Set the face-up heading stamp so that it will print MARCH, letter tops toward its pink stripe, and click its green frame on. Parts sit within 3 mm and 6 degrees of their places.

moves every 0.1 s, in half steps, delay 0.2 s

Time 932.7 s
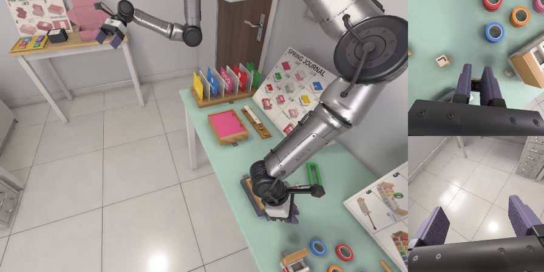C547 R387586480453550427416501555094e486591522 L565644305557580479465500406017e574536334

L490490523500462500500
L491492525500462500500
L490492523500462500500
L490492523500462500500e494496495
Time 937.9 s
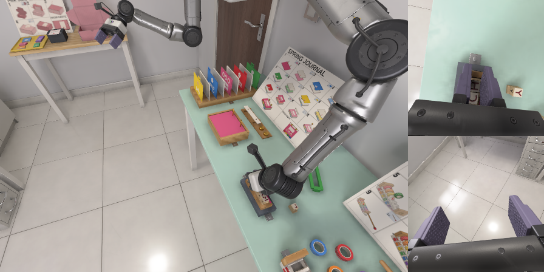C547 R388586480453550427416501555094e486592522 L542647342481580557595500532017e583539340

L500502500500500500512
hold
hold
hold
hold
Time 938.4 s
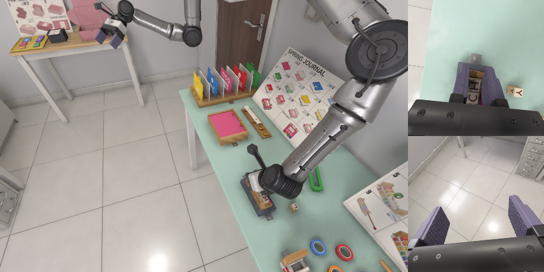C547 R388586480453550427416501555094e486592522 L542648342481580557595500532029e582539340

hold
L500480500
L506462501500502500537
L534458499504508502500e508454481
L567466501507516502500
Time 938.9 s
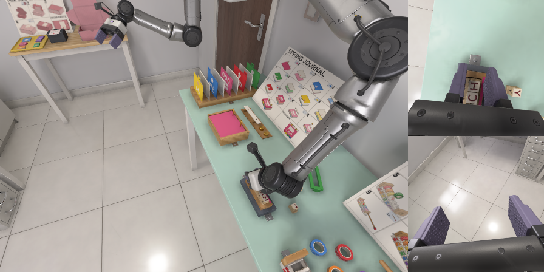C547 R387586480453550427416501555094e486592522 L543644342481580557595500531029e584535338

L593476506510524503500
L606486506512526503500
L613492506512526503500
L613494506511526501500
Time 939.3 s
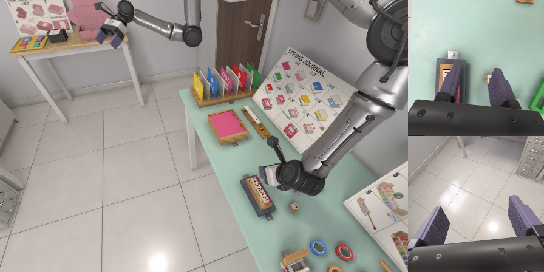C547 R388586480453550427416501555094e486592522 L557638343488576563598500519049e586528336

L612500507512528499500
L612506507512528499500
L611514510512528499500
L607520511512526499500
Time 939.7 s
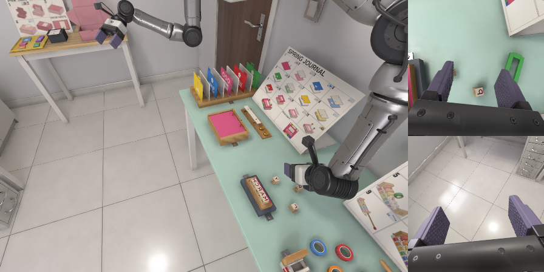C547 R388586480453550427416501555094e486592522 L582638344500571571600500499066e589528338

L580528511509522498500
L549532510506516498500
L521522507
hold
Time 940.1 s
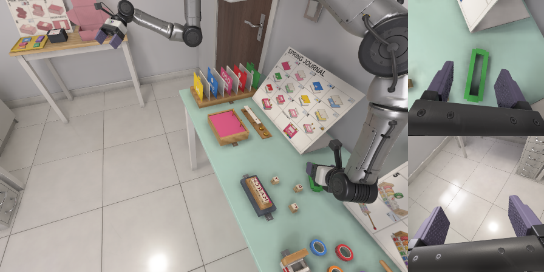C547 R388586480453550427416501555094e486592522 L602642346513565575598500482066e591536343

L500502497500502500500
hold
hold
L501528512499500498490
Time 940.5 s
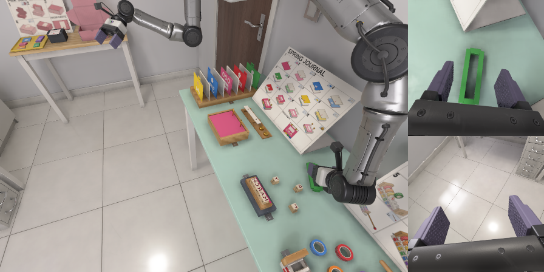C547 R388586480453550427416501555094e486592522 L603644346515564575598500480066e590540345

L503552520
L500552523
L500536513
L501516502
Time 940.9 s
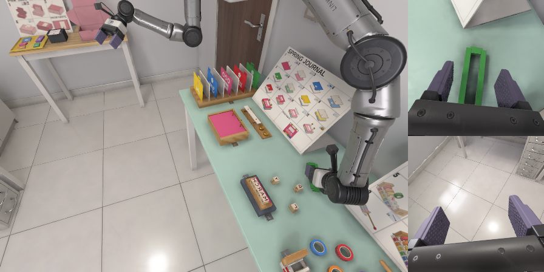C547 R388586480453550427416501555094e486592522 L603651349516564575598500480066e589546348

L502506499
hold
L500500500500500500460
L500500500500500500460
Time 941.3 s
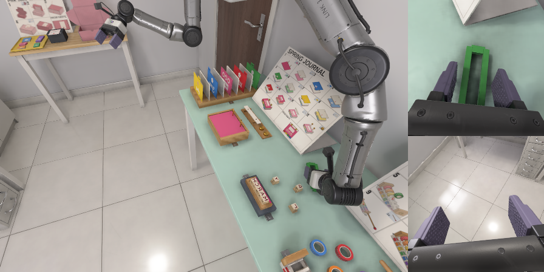C547 R388586480453550427416501555094e486592522 L604654350516564575598500479056e587552351

L500500500500500500460
L500500500500500500460
hold
hold
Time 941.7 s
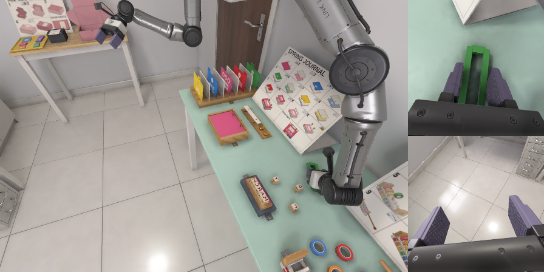C547 R388586480453550427416501555094e486592522 L604654350516564575598500479038e587552351

L500472500
L496444498500498500500e528422461
L476434488500490500500e518418455
L445442482501482502500
L416456477501476502500
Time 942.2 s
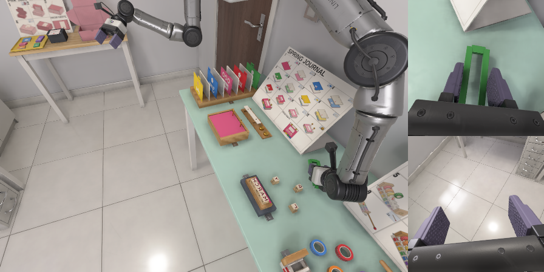C547 R388587480453550427416501555094e486592522 L603647350515565575598499480038e590544347

L401468470500474500500
L393476467500472500500
L390482466501472502500
L393488467501472502500
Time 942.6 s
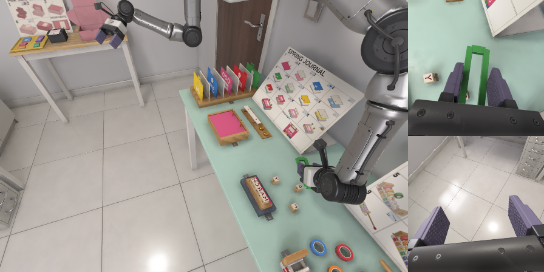C547 R388586480453550427416501555094e485592522 L585638344502565576600499498038e589534341

L393494467500472500500
L393498467500472500500
L396504467501474502500
L418512473500478500500
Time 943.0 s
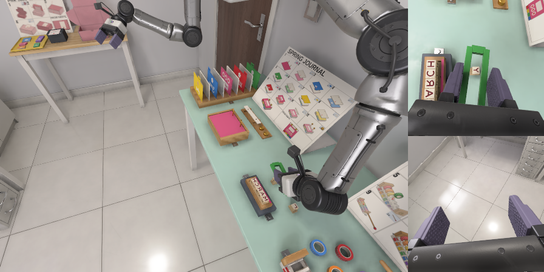C547 R388586480453550427416501555094e486592522 L559636336484564575598500521038e584536339

L445518482498484501500
L474514492498492501500
L492506499
hold
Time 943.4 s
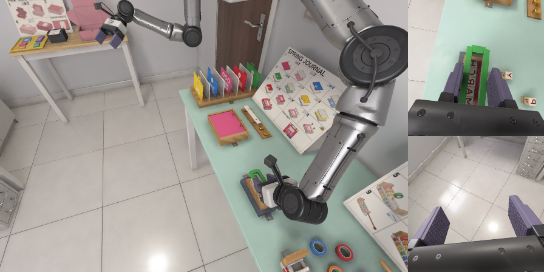C547 R387586480453550427416501555094e486592522 L546639332475564572595500532038e580542340

hold
hold
hold
L499500498501500494500e491498495
L498504497505500486500e481504495
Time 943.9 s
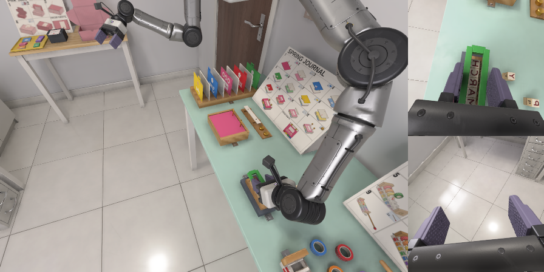C547 R388586480453550427416501555094e485592522 L546639332475564572595500532038e580542340

L496506495507500479500
L496510498507500477500
L497508500509500475500
L496508498508500478500
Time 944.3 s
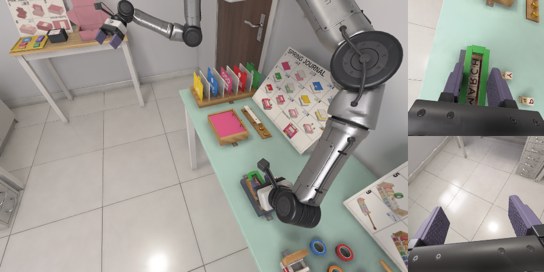C547 R387586480453550427416501555094e486591522 L545640331482564575594489532038e576544339

L497510500
L500510500
L503508500
L501508502
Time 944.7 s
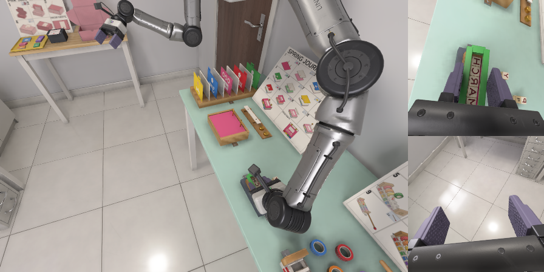C547 R387586480453550427416501555094e486592522 L544642331489563577592476532038e571547339

L501506502
L504504502
L504504499
L502506499500500503500
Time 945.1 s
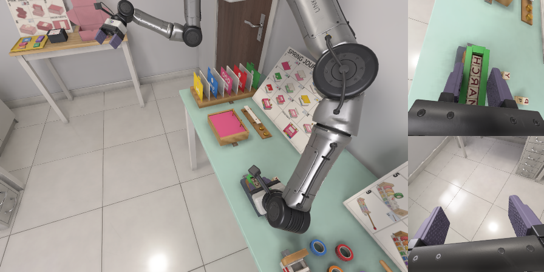C547 R387586480453550427416501555094e486591522 L545643331489563577592477532038e570549340

L500506500497500515500
L503506500495500526500
L506504501495500532500
L503504500495500529500
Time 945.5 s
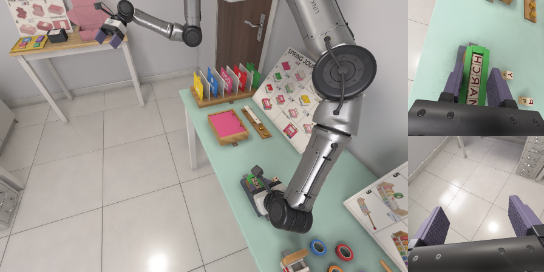C547 R387586480453550427416501555094e486591522 L545645331485563576593484532038e571550341

L500502503
L498502504498498504500
L498504501497500500500
L500506500494500499500
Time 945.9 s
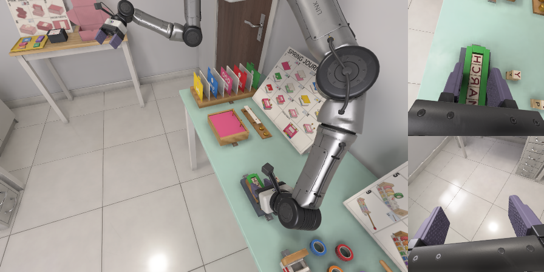C547 R388586480453550427416501555094e486591522 L546645332475562575595500532038e573551343

L500506500
L500504500496500498500
hold
hold
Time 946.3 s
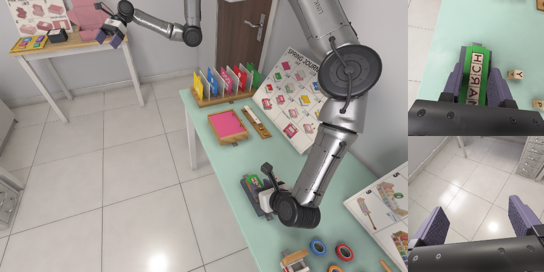C547 R388586480453550427416501555094e486591522 L546646332475564573595500532038e574551343

L500506500
L500512500
L500514500
L500518500
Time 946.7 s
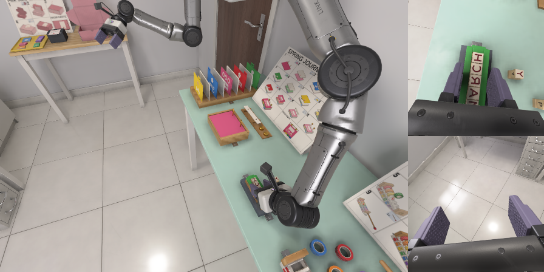C547 R388586480453550427416501555094e486591522 L546647332475564573595500532038e574551343

hold
L500516503
hold
hold
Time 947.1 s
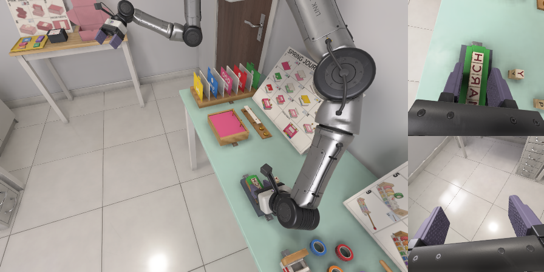C547 R388587480453550427416501555094e486591522 L546647332475563573595500532038e573552344

L500508503
L500500503497500500527
hold
hold
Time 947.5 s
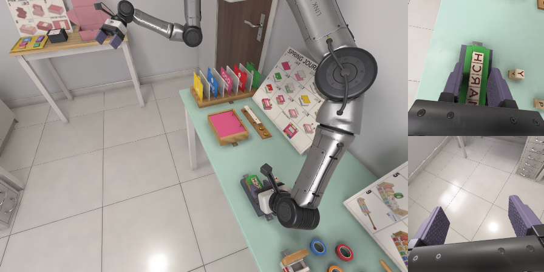C547 R388587480453550427416501555094e486592522 L546647332475564573595500532038e573552344

L500498500
hold
hold
L500496500
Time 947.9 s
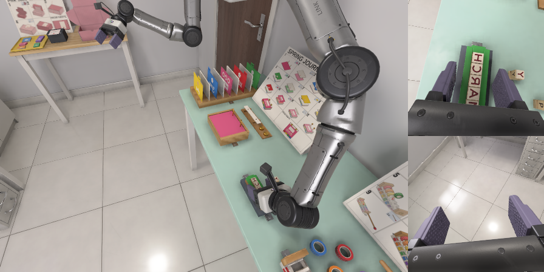C547 R388586480453550427416501555094e486592522 L546647332475564573595500532062e574551343

L500478500
L502452496
L505428486
L508414478e529412465
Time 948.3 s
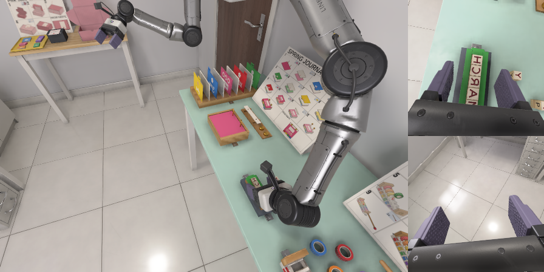C547 R387586480453550427416501555094e486592522 L545644332475564572595500532065e576549342

L509416473
L509430473
L506460485
L502486496
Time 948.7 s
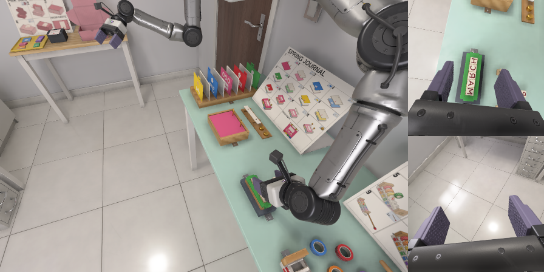C547 R388586480453550427416501555094e486591522 L547627327475565572595500532065e582532336

hold
hold
hold
hold
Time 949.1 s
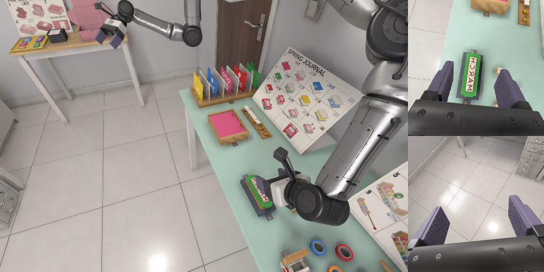C547 R387586480453550427416501555094e486591522 L548623326475564572595500532065e583527334

hold
hold
hold
hold
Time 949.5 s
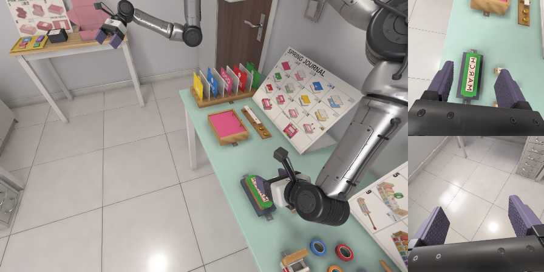C547 R388586480453550427416501555094e486591522 L548623326475564573595500532065e583527334

hold
hold
hold
hold
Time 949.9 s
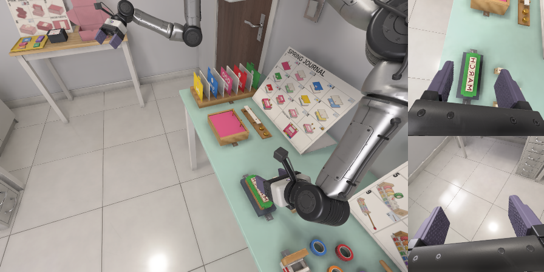C547 R388586480453550427416501555094e486591522 L548623326475564573595500532065e583527334

done
